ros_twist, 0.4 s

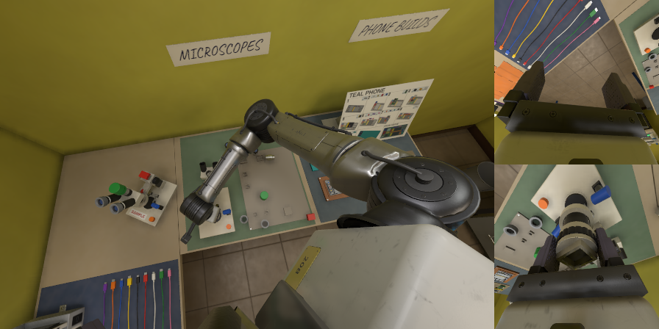R 358 -6 935, 3 -2 -100, 93 37 2, 58. L 325 375 1142, 0 0 -100, 0 -100 0, 94. Base. Head -50 69. Camera 196 -43 1645, 23 -28 -93, -77 -64 0

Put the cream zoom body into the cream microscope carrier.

right_twist: {linear: {x: 0.002, y: -0.002, z: -0.046}, angular: {x: 0.00, y: 0.00, z: 0.00}}
right_gripper: {position: 0.048}
left_twist: {linear: {x: 0.000, y: 0.000, z: 0.000}, angular: {x: 0.00, y: 0.00, z: 0.00}}
left_gripper: {position: 0.094}
cmd_vel: {linear: {x: 0.000, y: 0.000}, angular: {z: 0.000}}
head: {pan: 0.00, tilt: 0.00}
